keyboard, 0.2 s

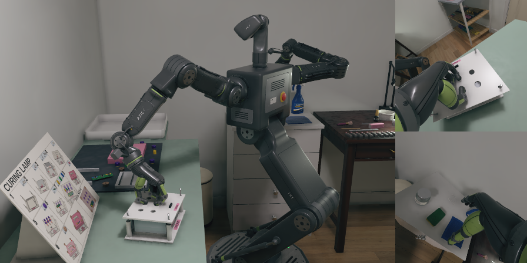R 461 402 2194, -1 100 2, -16 -2 99, 96, tips 15 -12 123, 21 106 124, 4 106 125, -13 107 122, -28 104 102. L -161 593 1063, -7 97 -24, -99 -4 15, 7, tips 17 -33 106, 18 -66 108, 6 -45 63, -10 -43 56, -22 -42 51. Base. Camera 661, -1 31 95, 100 2 0

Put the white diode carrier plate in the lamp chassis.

L> f6 x7
